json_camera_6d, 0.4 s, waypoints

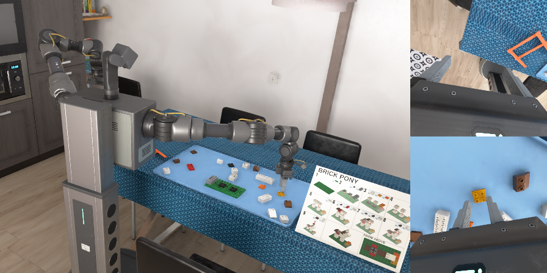R 386 251 1879, -7 91 41, 1 41 -91, 33. L -610 -235 2159, -7 91 41, 91 23 -35, 110. Base. Camera 1025, 7 -91 -41
{"right": {"position": [0.386, 0.251, 1.879], "rotation": [0.998, 0.056, 0.040, 0.014, 0.410, -0.912], "gripper": 0.033}, "left": {"position": [-0.610, -0.235, 2.159], "rotation": [0.408, -0.349, 0.844, 0.910, 0.225, -0.347], "gripper": 0.110}, "base": [0.000, 0.000, 0.000]}

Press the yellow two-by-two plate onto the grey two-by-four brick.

{"right": {"position": [0.384, 0.274, 1.887], "rotation": [0.998, 0.056, 0.041, 0.014, 0.410, -0.912], "gripper": 0.031}, "left": {"position": [-0.610, -0.235, 2.159], "rotation": [0.408, -0.349, 0.844, 0.910, 0.225, -0.347], "gripper": 0.110}, "base": [0.000, 0.000, 0.000]}
